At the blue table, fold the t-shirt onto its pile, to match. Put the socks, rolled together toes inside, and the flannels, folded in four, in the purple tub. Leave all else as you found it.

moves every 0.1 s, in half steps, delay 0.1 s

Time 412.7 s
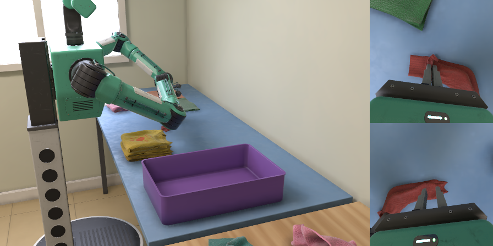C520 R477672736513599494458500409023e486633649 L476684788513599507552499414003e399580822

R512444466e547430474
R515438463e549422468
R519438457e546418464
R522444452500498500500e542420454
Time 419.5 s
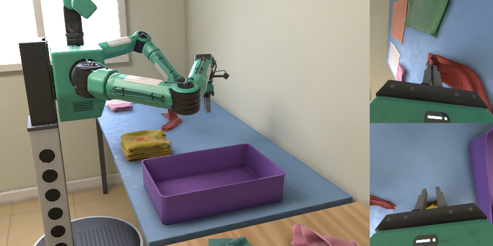C520 R523636661508600503516502401023e498593570 L479667782477570567537570439003e436576798

hold
L498498500
hold
L498498500500500498500
hold
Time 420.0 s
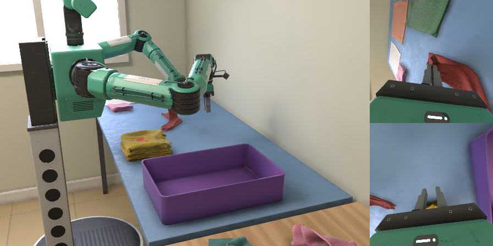C520 R523636661508600503516502401023e498593570 L480667782477570567537570439003e435576799

hold
L495504505
L493510511
L490516514
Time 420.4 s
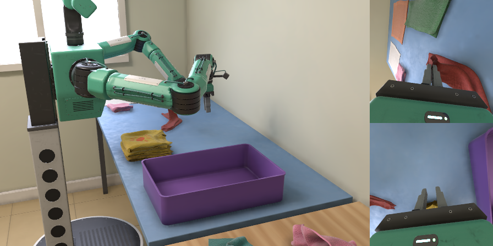C520 R523636661508600503516502401023e498593570 L479668783477570567537570439003e435577799

L490520514
L488522514
L491522512
L493520511
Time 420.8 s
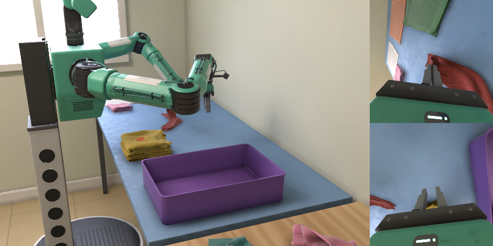C520 R523636661508600503516502401023e498593570 L477673786477570567537570439003e434580801

L494516507500502500527
L495506503
L498496501
L498492500
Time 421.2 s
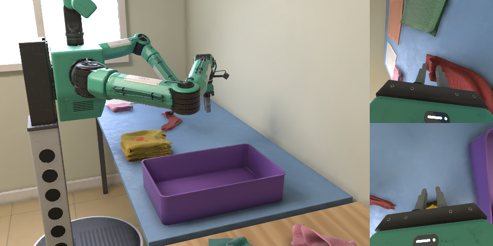C520 R523636661508600503516502401023e498593570 L477675787477570567537570439030e433581801

L498494500
L498494500
L498492500
L499484496
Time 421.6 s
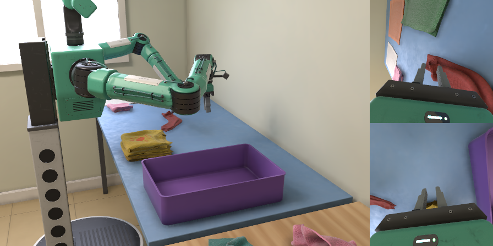C520 R523636661508600503516502401023e498593570 L477674787478570567537570439030e433580801

L502474490e506484493
L508466483
L511464478
L508476485
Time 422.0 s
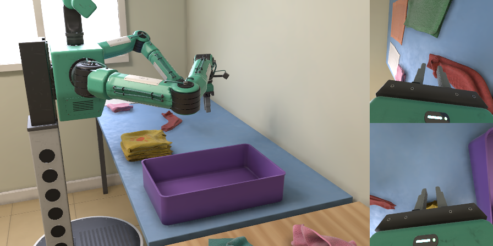C520 R523636661508600503516502401023e498593570 L479667784478570567537570439030e434576800

hold
L498498500
hold
L497498495
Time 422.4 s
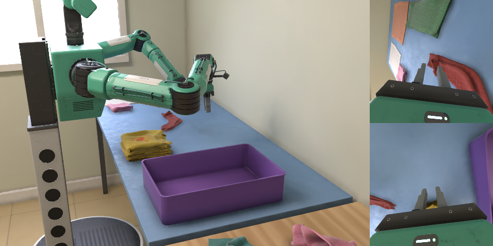C520 R523636661508600503516502401023e498593570 L479666783477570567537570439030e435576799

L497496479
L498494456
L500494440
L497494434e534502463
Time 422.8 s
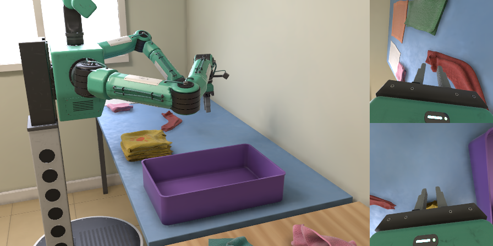C520 R523636661508600503516502401023e498593570 L479666775478570567537570439030e438577796

L496492429
L497492425
L497494427
L494494431
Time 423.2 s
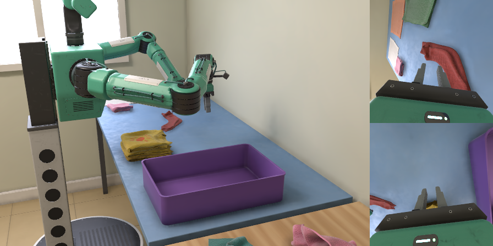C520 R523636661508600503516502401023e498593570 L479664759478570567537570439030e445578787

L492496440498502500500
L489498450496506501500
L489498458491516502500e510496484
L488500464485524503500
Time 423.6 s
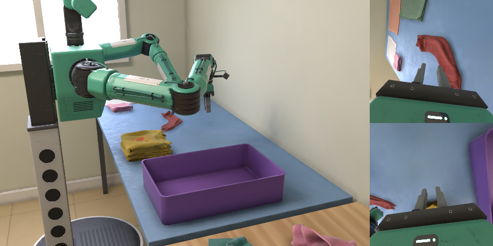C520 R523636661508600503516502401023e498593570 L477664747481572566532568435030e449578782

L485502468481528504500
L485504470481530504503
L487504470481530504500
L486506472481530504500
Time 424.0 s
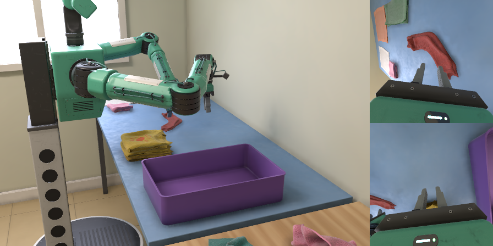C520 R523636661508600503516502401023e498593570 L475665740493581558514559420033e447577784

L486508474481530504500
L487510476481528504500
L489510479481528504500e488502516
L488512483481526504500e485504519
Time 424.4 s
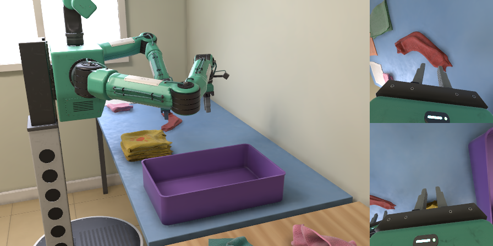C520 R523636661508600503516502401023e498593570 L472667734502588547494547412033e444578788

L489512485483526502500e485506519
L489514487485524503503
L492514490485522503500
L492514492485522503500
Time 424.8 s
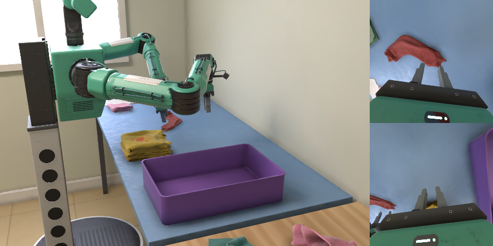C520 R523636661508600503516502401023e498593570 L471670731507594535476535410036e441579793

L493512496487520501500
L493512496489518502500
L495510497489516502500
L496508499491514502500
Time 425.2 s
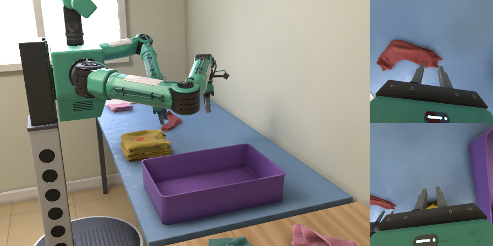C520 R523636661508600503516502401023e498593570 L469673730510596525463527411036e437581797

L496504499494508501500
hold
L498500500
hold
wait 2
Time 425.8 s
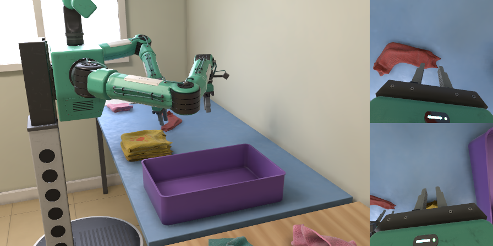C520 R523636661508600503516502401023e498593570 L469674730511597522460524412036e436582798

L498508501497500503500
L497518503493500504500
L499526506488500505500
L501530506486500507500
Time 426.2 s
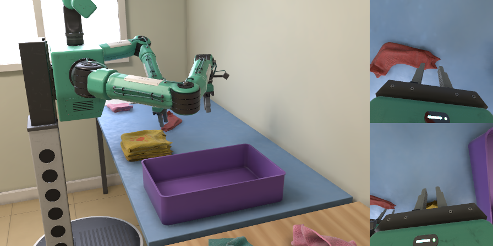C520 R523636661508600503516502401023e498593570 L469678731508598517459519411036e434585800

L499528504488500505500e489514512
L499522504491500504500
L498510501
L498502500
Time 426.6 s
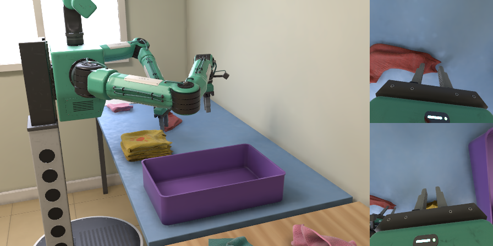C520 R523636661508600503516502401023e498593570 L469683732504599510458511410036e432587802

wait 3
L498500500
L498504501
L498504501
L498504501
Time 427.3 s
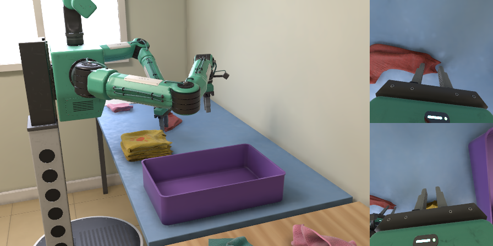C520 R523636661508600503516502401023e498593570 L469684732504599510458511410036e432588802

L498504500
L498504500500500500495
L499504504502500499500
L501504506507500496495
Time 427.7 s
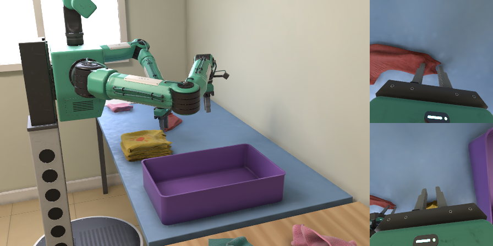C520 R523636661508600503516502401023e498593570 L470685732504599510458511410031e433589802

L501504506509500496500
L502506507509500496492
L504506509512500495500
L504504509512500495495
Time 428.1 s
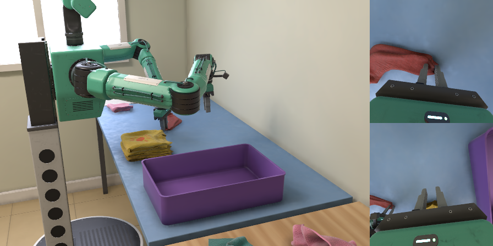C520 R522636661508600503516502401023e498593570 L470685732507598516458518411019e435588800

L504504511512498495500
L504502511512498495495
L504502511512498495500
L502500509512500495497
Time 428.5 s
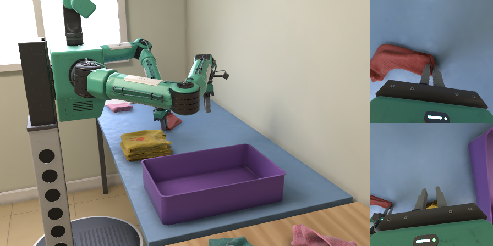C520 R523636661508600503516502401023e498593570 L471685734511597524460526412010e437588798

L502500509509500496500
L501500506509500496500
L499502506512500495500
L499502504510500494500
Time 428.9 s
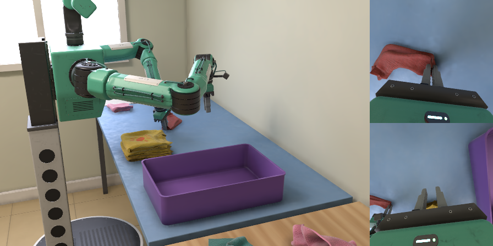C520 R523636661508600503516502401023e498593570 L471684735514594531461534414006e439587795

R498498501
hold
L499502504502500500500
hold
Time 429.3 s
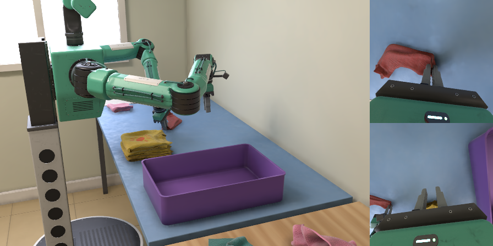C520 R523636661508600503516502401023e498593570 L471684735515593534461537416006e440587794

hold
hold
hold
L499498504493500502500
L499494504486500505500
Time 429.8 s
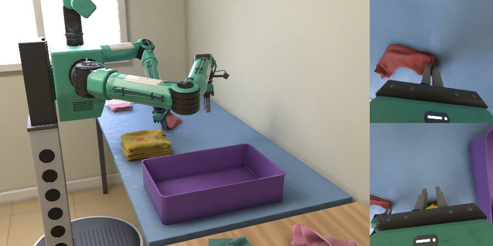C520 R523636661508600503516502401023e498593570 L471684735514594532461535415006e439587795

L499488504482500506500
L500484502480500507500
L499484504477500509500
L501484504475500510500
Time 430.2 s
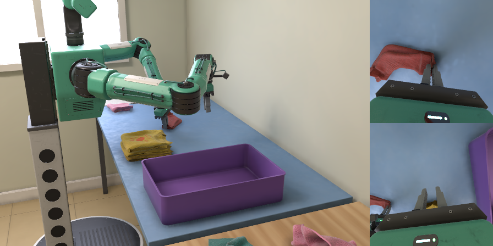C520 R523636661508600503516502401023e498593570 L471682736509598518459520411006e432586802

L501486506472500514500
L501488506472500514500
L501488506470500513500
L501488506468500515500
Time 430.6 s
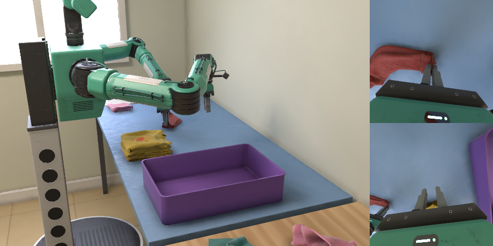C520 R523636661508600503516502401023e498593570 L472679737499600497458496409005e424587809

L500490508468500515500
L502490511468500515500e471516518
L504492511466500514500
L504498511466500514500
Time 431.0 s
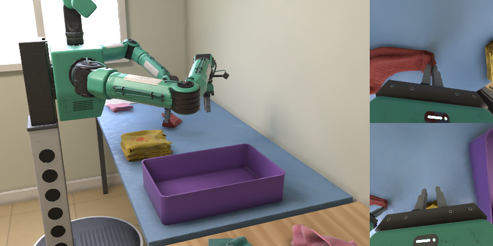C520 R523635661508600503516502401023e498593570 L473677739487595472460469414005e416591814

L504500509468500515500
L504498511468500515500
L504498511468500513500
L502500511470500513500
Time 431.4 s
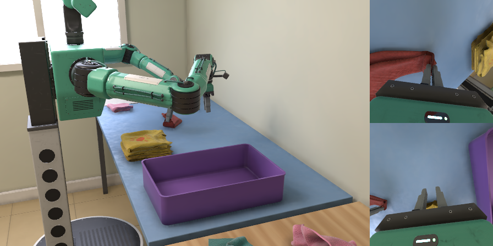C520 R523636661508600503516502401023e498593570 L474677742477583450465445424005e412598816

L502500509472500512500
L502500509475500510500
L502504509477500511500
L502506507479500509500
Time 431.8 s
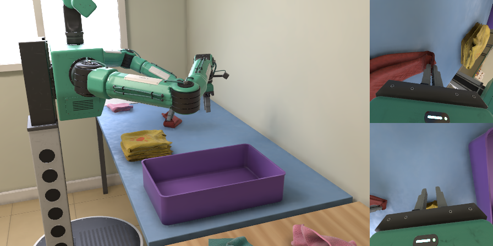C520 R523636661508600503516502401023e498593570 L475678744470570435471428437005e411605815

L503506505482500508500
L501506504484500506500
L500504502491500504500
hold
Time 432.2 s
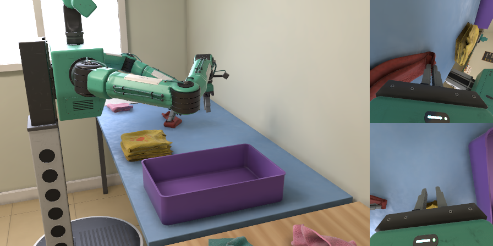C520 R523636661508600503516502401023e498593570 L476680745467560427475420446005e412610813

hold
L498496501502500500500
L499494504
L501496504
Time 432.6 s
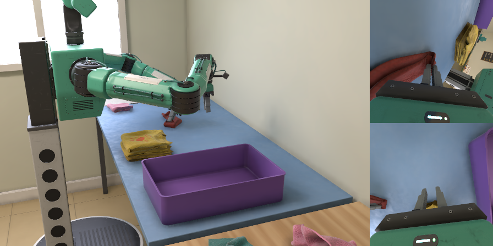C520 R523636661508600503516502401023e498593570 L476679745467560428475420445005e412610813

L501498504500500500509
Le509496498
L499496498500500500506
L497494495
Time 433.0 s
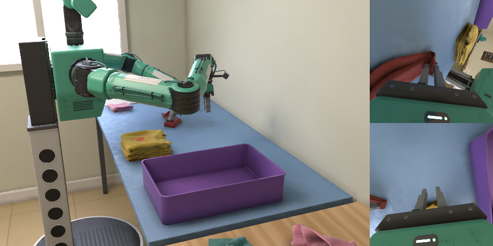C520 R523636661508600503516502401023e498593570 L476679746467560428475420445020e413609813

L497492497
L497494497
hold
L499496498
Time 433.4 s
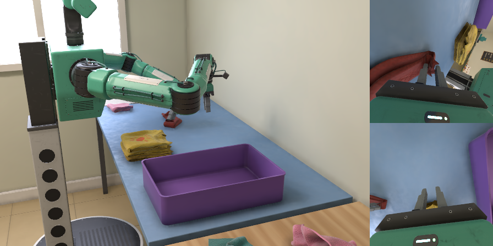C520 R523636661508600503516502401023e498593570 L476678745467560428475420445020e412608813

hold
L498498500
hold
hold
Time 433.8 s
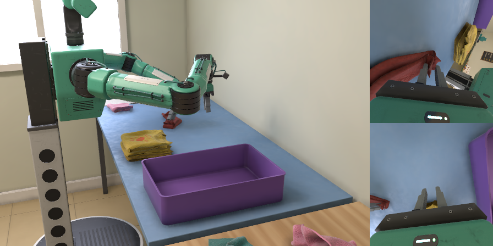C520 R523636661508600503516502401023e498593570 L476678745467560428475420445020e412608814

hold
hold
L505490514
L510480527
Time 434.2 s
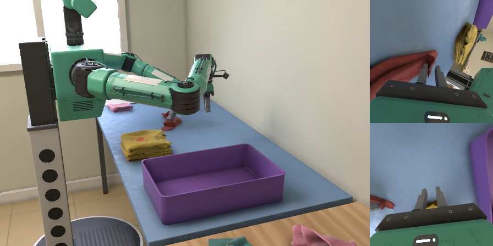C520 R523636661508600503516502401023e498593570 L476677747467560428475420445020e412608814

L514472534
L515468532504502499503
L506468516514502495500
L498470500521500491503
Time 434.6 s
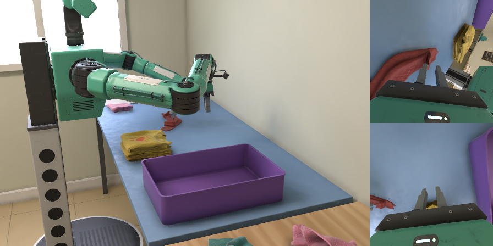C520 R523636661508600503516502401023e498593570 L480671753467564431473423442023e412604815

L493472488526500488500e493458511
L490472481528500486500e496454509
L489476477528500486500e499460506
L488482474530500487504e501464502
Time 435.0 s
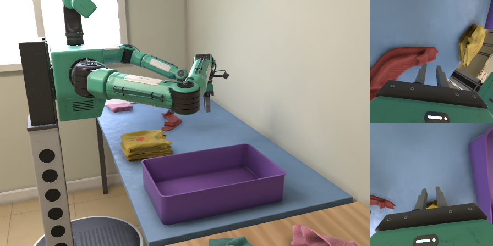C520 R522636661508600503516502401023e498593570 L478666749474580445466440428026e410595817

L488486474530500487500e509466498
L487492476530500485500e511464496
L487498476528500486500
L488498474528500488500
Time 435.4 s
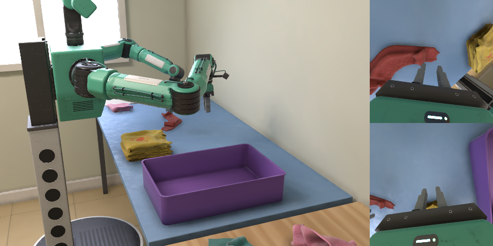C520 R523636661508600503516502401023e498593570 L475664744484592465461461416030e412587817

L488502474528500488500
L487502476526500488500
L487504478523500489500
L489506479521500491500
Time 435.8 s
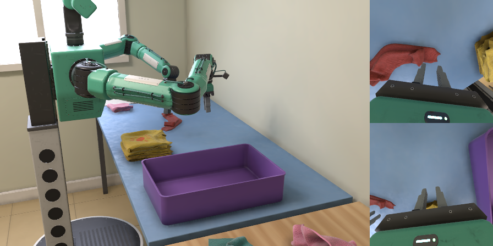C520 R523636661508600503516502401023e498593570 L473665739492598483459482411030e417582814

L490508481518500492500
L492506484514500493500
hold
L497500497502500499500
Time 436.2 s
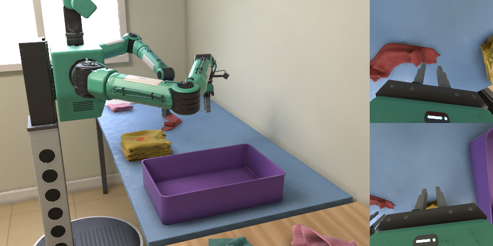C520 R523636661508600503516502401023e498593570 L472666736497600493458493410030e421581811

hold
hold
L495508497502502499500
L493518494505502497497
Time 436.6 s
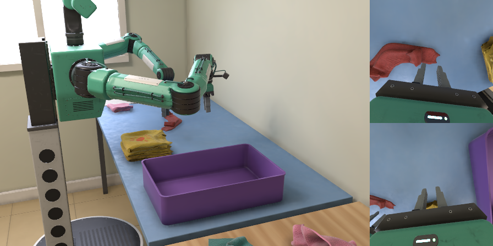C520 R523636661508600503516502401023e498593570 L471667735498600495458494410030e422581810

L492526490507500498500e523506483
L492530490509498496500
L492534492512500495500
L492536492512500495500
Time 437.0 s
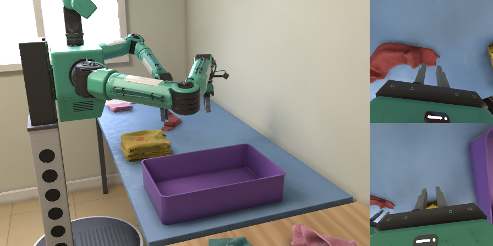C520 R523636661508600503516502401023e498593570 L470674733500600501458501409027e426582807

L493536494507500496500
L497532495505500497497
L497528497
L496524499502500499500
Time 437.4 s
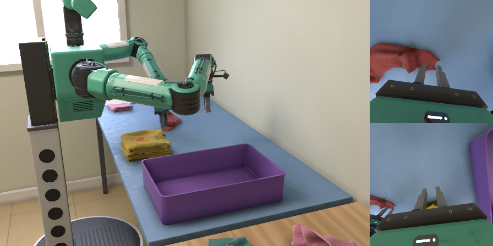C520 R523636661508600503516502401023e498593570 L469682732502600506458506410024e430587805

L498512500
hold
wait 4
L498500500
L498502501
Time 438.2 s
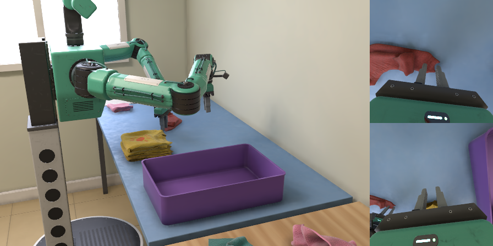C520 R523636661508600503516502401023e498593570 L469683732503600506458507410024e430588804

L498504501
L498504500
L498504500
L498504500
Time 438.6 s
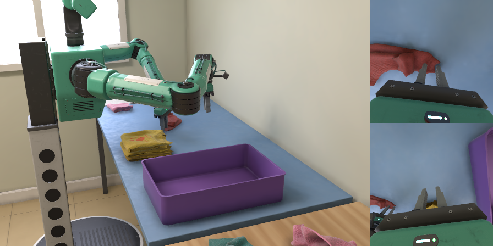C520 R523636661508600503516502401023e498593570 L469684732503600506458507410024e430589804

L500504502502500500495
L501504504504500499500
L501504506505500497493
L501504506507500496500
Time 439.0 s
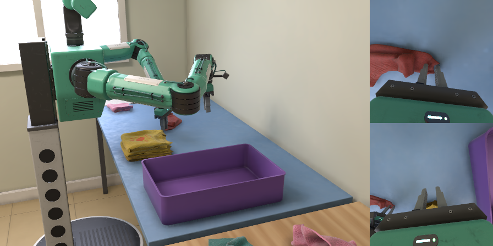C520 R522636661508600503516502401023e498593570 L470685733503600508458509410013e431589803

L501504506507500496497
L501504506507500496500
L500502508507500498497
L502502511509500498500
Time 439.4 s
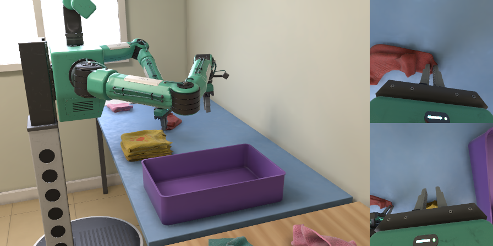C520 R522636661508600503516502401023e498593570 L470685734506599513458514410004e432588802

L502502507507500496500
L501504506507500496500
L501504506507500498500
hold
